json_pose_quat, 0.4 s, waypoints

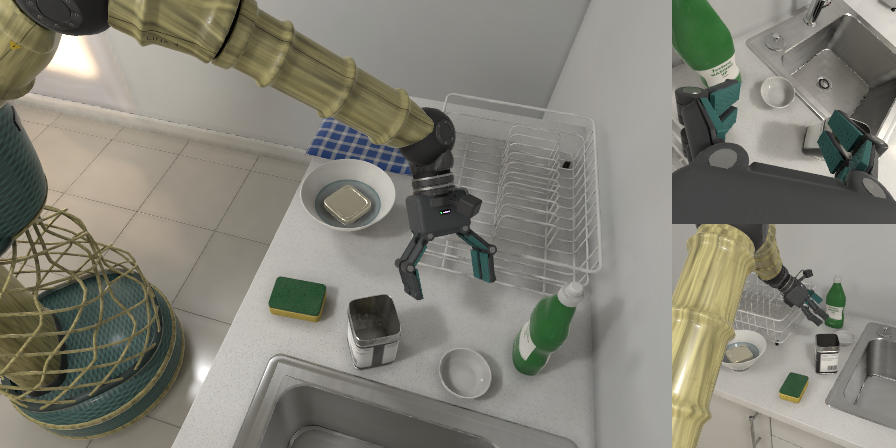R 759 -770 147, -17 -70 -70, -98 22 2, 106. Camera 427 -1031 782, 29 56 -78, 88 -47 -1
{"arm": {"position": [0.759, -0.770, 0.147], "rotation": [0.308, 0.578, -0.718, 0.237], "gripper": 0.106}}

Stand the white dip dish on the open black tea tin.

{"arm": {"position": [0.761, -0.824, 0.101], "rotation": [0.329, 0.540, -0.736, 0.241], "gripper": 0.112}}
